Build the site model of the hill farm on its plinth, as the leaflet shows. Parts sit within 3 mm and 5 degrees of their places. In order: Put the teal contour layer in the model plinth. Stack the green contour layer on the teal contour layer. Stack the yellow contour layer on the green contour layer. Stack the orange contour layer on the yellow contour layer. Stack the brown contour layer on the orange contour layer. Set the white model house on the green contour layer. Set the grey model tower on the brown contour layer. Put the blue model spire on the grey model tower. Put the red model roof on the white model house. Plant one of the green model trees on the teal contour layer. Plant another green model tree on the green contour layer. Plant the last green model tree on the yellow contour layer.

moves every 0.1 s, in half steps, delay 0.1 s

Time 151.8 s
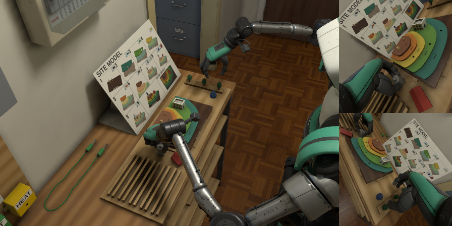C545 R539710519500600502400500492048t515515624i524578625m507578626r490540566l479539559e645677532 L485730440500600500557500418020t515471624i524436625m506434625r490460563l479461557e531701345

L503442526
L503440548
L504442572
L505446586
L505450584
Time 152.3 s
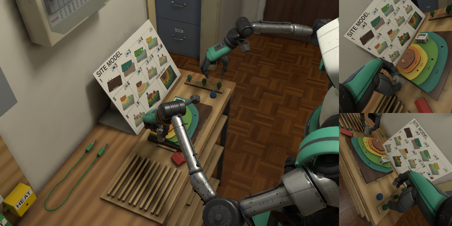C545 R539710519500600502400500492048t515515624i524578625m507578626r490540566l479539559e645677532 L485716450500600500557500418020t515471624i524436625m506434625r490459561l479460555e527696355

L506460572e490466568
L503482548
L501502526
L499508510
hold
